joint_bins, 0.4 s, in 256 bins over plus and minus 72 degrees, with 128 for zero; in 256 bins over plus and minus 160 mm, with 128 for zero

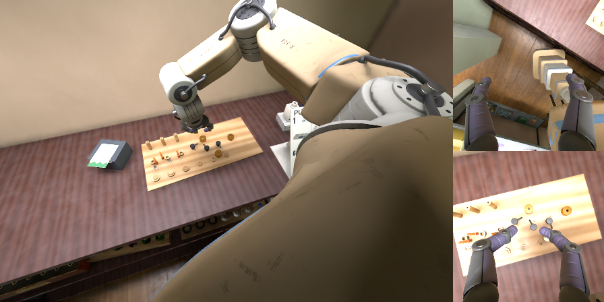R joints 96 29 -121 97 -72 -25 -67, 465 -337 962, 34 -32 -88, -68 -73 0, 38, tips 0 -28 146, 0 27 147. L joints 155 29 -133 97 -83 52 -131, 355 312 1280, 0 0 -100, 0 -100 0, 126, tips 0 75 146, 0 -74 147. Torso joints 607. Base. Head -48 53. Camera 66 -55 1467, 40 -44 -80, -74 -67 0

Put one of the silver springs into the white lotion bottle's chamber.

121 103 130 103 145 131 94 77 128 128 128 128 128 128 128 128 128 128 128 128 128 255 128 128 128 128 128 128 128 128 128 128 128 128
